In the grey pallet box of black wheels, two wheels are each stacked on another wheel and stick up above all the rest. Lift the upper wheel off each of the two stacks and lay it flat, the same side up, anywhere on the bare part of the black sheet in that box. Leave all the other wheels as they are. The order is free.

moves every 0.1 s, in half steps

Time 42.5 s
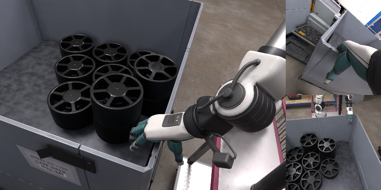C545 R521608310500600500405500532096t515488623i521606624m504606625r487607622e600496357

R502498499
R502484499
R502466499
R503442500
R503420500
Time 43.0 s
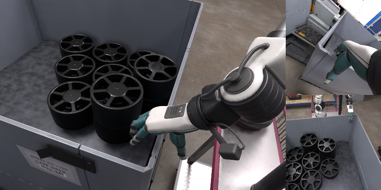C545 R521599310500600500405500532096t515488623i521606624m504606625r487607622e603495360

R499410506500502500500
R495408514500504500500
R487418527500508500500
R479436543500512500500
R469460562500516500500
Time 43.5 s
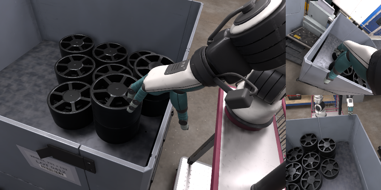C545 R517579318500600499408500539096t515488623i521606624m504606625r487607622e611493368

R462480577501520502500
R458494588503524500500
R456498592502526499500
R456500592500526500500
R457502593501526502500
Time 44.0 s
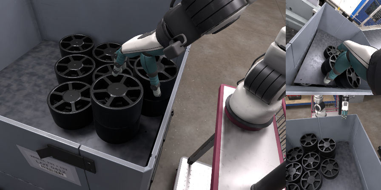C545 R505578342500600499419501559096t515488623i521606624m504606625r487607622e609493370

R457510593501526502500
R461520593501528502500
R466532589501528502500
R469542587500528500500
R474554583500528500500
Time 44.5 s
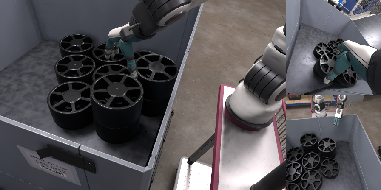C545 R495587367500600499437501578096t515488623i521606624m504606625r487607622e601494368

R479562580501528502500
R484568573503526500500
R487574571503526500500
R490578567500524500500e435522478
R493580565500524500500
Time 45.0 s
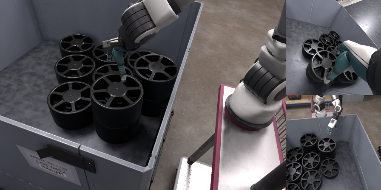C545 R491607387501600499457501590096t515488623i521606624m504606625r487607622e585498364

R494582559501524502500
R494582559501524502500
R495580554501520502500
R497580550500518500500
R497570537500514500500
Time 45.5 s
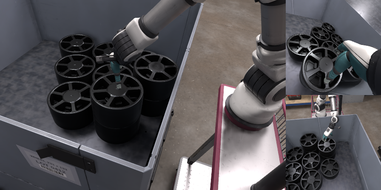C545 R489630402500600499476501597096t515488623i521606624m504606625r487607622e565508360

R498562528501512502500
R499548513501506502500
R501536504
R501520502
hold
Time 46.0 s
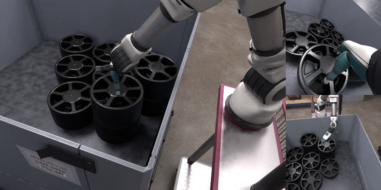C545 R488641405500600500480500598096t515488623i521606624m504606625r487607622e554515357

R502500499
R502498499
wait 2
R502496499
R503494498
hold
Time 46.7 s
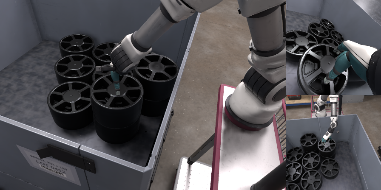C545 R489640404500600500480500598096t515488623i521606624m504606625r487607622e555515357

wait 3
Ri501500500r500489501
Ri502500500m501500500r500458494
Rm502500500r502436467
Ri502500500r503447447
Rr502475456
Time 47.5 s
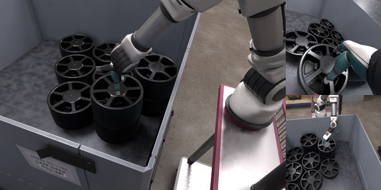C545 R489640404500600500480500598096t515488623i523606624m506606625r489544593e555515357

Rr501495477
Rr500499493
Rr500500495
R504504502r500501496
R506518508500502500500
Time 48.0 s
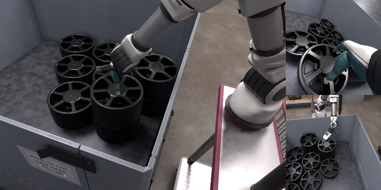C545 R489641405500600500480500598096t515488623i524605624m506606625r490540567e554515356

R505530511
R504536509
R505540506
R504538502
R502532499
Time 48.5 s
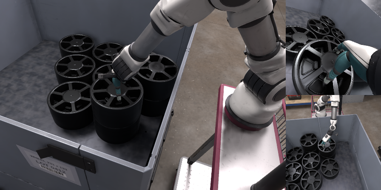C545 R490651407500600500480500598096t515488623i524605624m506606625r490540566e547522353

R502524499
R502516499
hold
hold
Rt500501500i500498501m500499500
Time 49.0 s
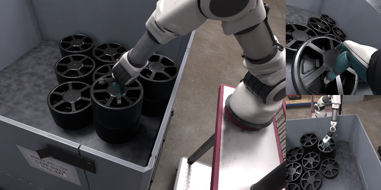C545 R490655407500600500480500598096t515488623i524606624m506606625r490540566e544525351

Rt500505501i500497501m500495500
R500498500
Rt500508501m500495500
Rt500507500m500495500
Rt500501500m500495500
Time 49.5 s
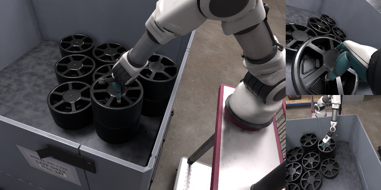C545 R490655407500600500480500598090t515497624i524604625m506599625r490540566e544525351

Rm500495500
Rm500495500
Rm501495500
Rt500510501i500495501m500496500
Rt501528502i499486503m500489500r500500497
Rt502543498i499479504m500480498
Rt503545496i499478503m500476497r500500497
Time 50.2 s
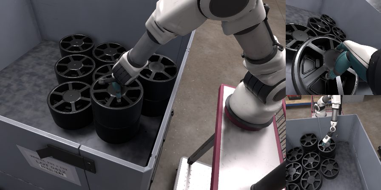C545 R490655407500600500480500598082t514500625i524600626m506595625r490540564e544525351

R502498499t503544494i498477502m500475496r500500497
Ri498476502
Ri498478502r500500497
Rt503544495i498481502r500501497
R502490499
R502480499r500501497
R502466499
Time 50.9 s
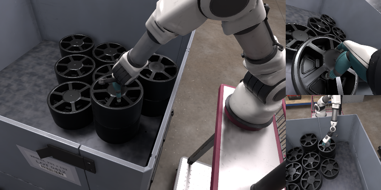C545 R490655407500600500480500598080t515500624i524597626m506594625r490541558e545525351

R501452502
R501450502m500476497r500501499
R502446499
R500460497
hold
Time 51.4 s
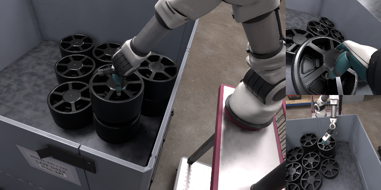C545 R490645407500600500480500598080t515500624i524597626m506594625r490542556e551518355

hold
hold
R489488488500494500500
R472488476500486500500e494504502
R452488461500478500500e490508500
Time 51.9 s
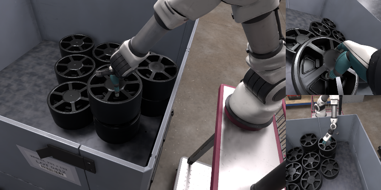C545 R487646404500600500476500597080t515500624i524597626m505594625r490542556e551519355

R439486453501472502500e489510498
R428486441501466502500e486512498
R422486438498464501500
R418486436498462501500t501544495r500501499
R418484436500462503500
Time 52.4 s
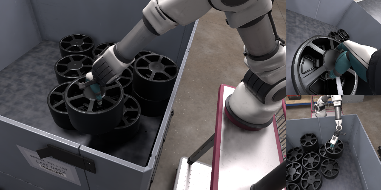C545 R469645391501600500450500587080t515500624i524597626m505594625r490542556e547522354

R419486433500462503500
R421486436498464501500
R420488437498464501500
R417490437500462503500
R426498443500464503500
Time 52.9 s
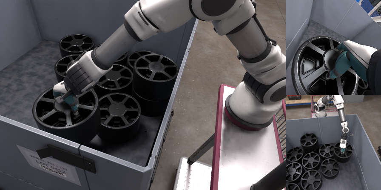C545 R446645374501600500424500564080t514500624i524597626m505594625r490543555e539529357

R440504452498470501500
R457516465498476501500
R471528477500484503500
R485544486500490503500e472542493
R496558495
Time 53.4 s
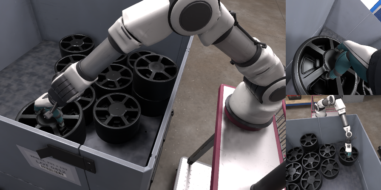C545 R433654364500600500411500545080t514500624i524597626m506594626r490543555e531539358

R503574500
R504588499500500500500
R503586500
R503578500
R503564500
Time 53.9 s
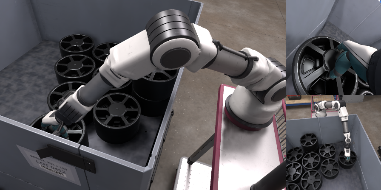C545 R433679364500600500410500544080t514500624i524597626m505594626r490543555e524557347

R503548500
R501532502
R501518502
R503504500
hold
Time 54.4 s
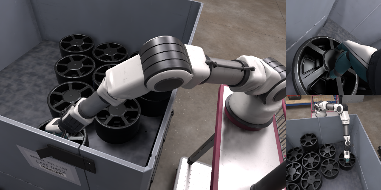C545 R433689364499600500410499545080t514500624i524597626m505594625r490543555e522566341

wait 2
R503502500t502534498i499486502m501481498
Rt501511501i500495501m500493500
R504500499t500499500i500501500m500501500
R504498499t500497500i500503500m500503500
Rt500496500i500504500m500505500
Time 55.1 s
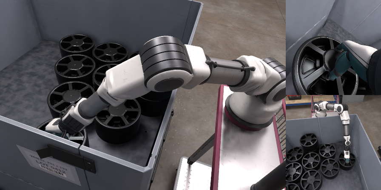C545 R433689364500600500411500545087t513497624i524602625m505597625r490543555e522566341

Rt501489498i500504499m500511500r500498504
Rt501489498i499503499m501510500r500497506
Rt501493499m501506500r500497507
Rr500499506
Rt501501501i500501500r500500505
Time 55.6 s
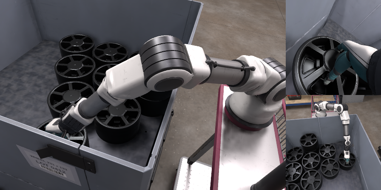C545 R433689364500600500410500545096t514487623i524606624m506607626r490540564e522566341

R503490500
R503470500
R501446502
R505430504500498500500i500499500e512440541
R515426511500492500500
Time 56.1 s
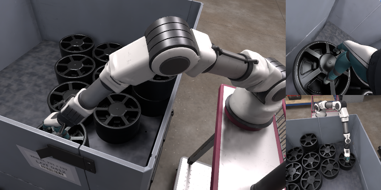C545 R434677365500600500410500544096t515488623i524606624m506607626r490540566e524557346

R529432523500482500500
R543446535500472500500
R554458547499466498500
R562468551499464498500
R562472554500464500500
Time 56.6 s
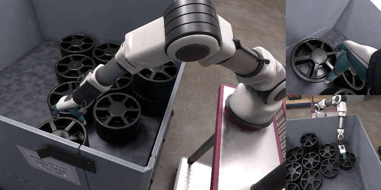C545 R447665376500600500401500516096t515488623i524606624m506607626r490540566e531545342

R563476553500462500500e509484506
R562478554500462500500e503482525
R562478554500462500500e501478539
R565476554499462498500e499476550
R563478553499462498500e499478553
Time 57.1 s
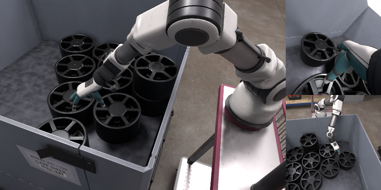C545 R463660390500600500402500480096t515488623i524606624m506607626r490540566e533540348

R563478556499462498500e498480556
R561478552499462498500e498484556
R562476554499462498500
R563478556499462498500
R562480554500462497500
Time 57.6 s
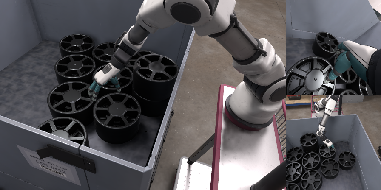C545 R480654405500600500415499447096t515488623i524606624m506607626r490540566e534535363

R563478556502460499500
R562476554500460500500e499498550
R561478552499462498500
R562478554500462497500
R562476554500462497500
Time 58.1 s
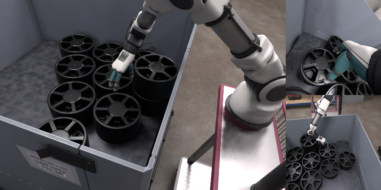C545 R496648419499600500439500420096t515488623i524606624m506607626r490540566e534533377

R562478554499460498500
R560478555499460498500
R560478555502462499500e499506540
R561478552502462499500
R562478554500462497500
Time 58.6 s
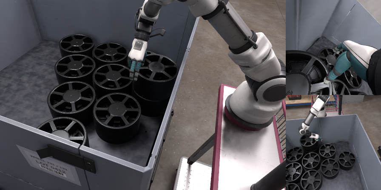C545 R511643432499600500468499405096t515488623i524606624m506607626r490540566e536532388

R563478556500462497500
R561480552502462499500
R559482551502462499500
R555486549502464499500
R549492543502468499500
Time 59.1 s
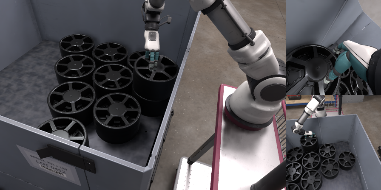C545 R529639448499600500506500400096t515488623i524606624m506607626r490540566e538532398

R543500535500472497500e495516524
R533512525500480497500e489520518
R519520516500488500500e489520515
R511520509500492500500
hold
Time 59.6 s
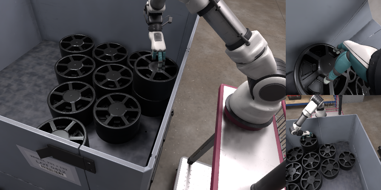C545 R535643453500600499520499402096t515488623i524606624m506607626r490540566e536537403

R502500499
hold
hold
hold
hold
hold
R499496496
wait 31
R503514500
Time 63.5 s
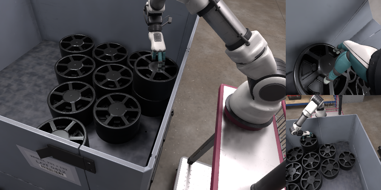C545 R535643453500600499520499402096t515488623i524606624m506607626r490540566e536537403

R502530503
R501540502
R502542499
R500534497
R500524497
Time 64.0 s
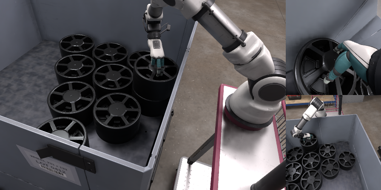C545 R535654454500600499520499402096t515488623i524606624m506607626r490540566e533543407

R502510499
hold
hold
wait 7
R500498497t500510502i500490502m500495500
R500500497
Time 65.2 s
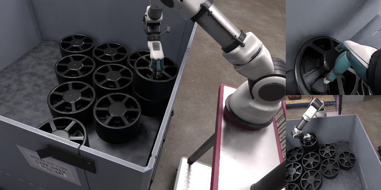C545 R535655454500600499520499402096t515489623i524604624m506606626r490540566e532544407

Ri500496501
Rt499505500m500496500
Rt500499500m500496500
Rm500496500
Rt500497500m500496500
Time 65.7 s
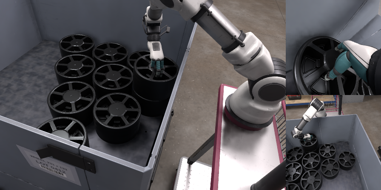C545 R535656454500600499520499402090t515495625i524602625m506598625r490540566e532544407

Rt499500500i500497501m501500500
Rt500517501i499490502m500493500r500500499
Rt501535500i499481503m500484500r500500497
Rt502546495i499475502m499477498
Rt502542496r500500497
Rt502543494i498476501m500476497r500500497
hold
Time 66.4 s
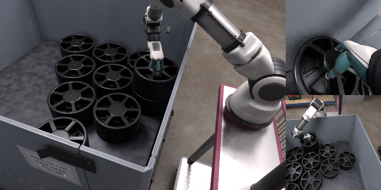C545 R535656454500600499520499402080t515502625i524597625m506597625r490540562e532544407

Rr500500497
R502496499
R500488500r500501497
R499478498
R497464500
R496452498t501543494r500501498
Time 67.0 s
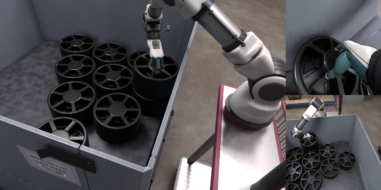C545 R534652454500600499520499402080t515502625i524596625m506596625r490541558e533543407

R496442501
R497446500
R499466498
hold
hold
hold
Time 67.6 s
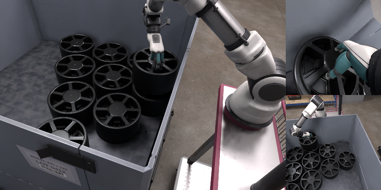C545 R533646454500600500520500402080t515502625i524596625m506596625r490542556e535538405

R494488482
R486488461
R477488438e494490455
R472488424e494486445
R468488412e501480440
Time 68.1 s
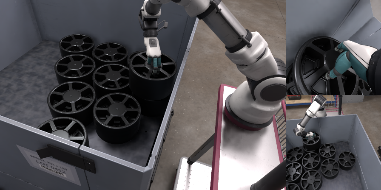C545 R529646443500600500520500402079t515501625i524596625m506596625r490542556e534536396

R465488402e506476436
R463490398
R463488398
R464488400
R463488398
